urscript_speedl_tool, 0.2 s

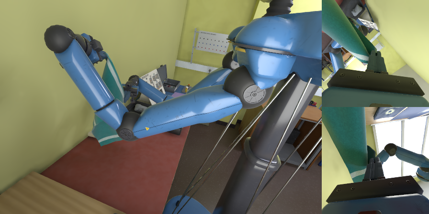R -137 348 728, -8 11 -99, 100 0 -8, 3. L -223 142 688, 21 31 93, -51 -78 37, 3. Base. Camera 704, 6 45 89, 99 -14 0

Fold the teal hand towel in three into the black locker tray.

speedl(in_tool([-0.048, 0.012, -0.060, 0.40, 0.51, -0.09]), a=5) # right
rq_move(254) # right
speedl(in_tool([0.019, -0.013, 0.003, -0.04, 0.32, 0.03]), a=5) # left
rq_move(255) # left
set_base([0.000, 0.000, 0.00])
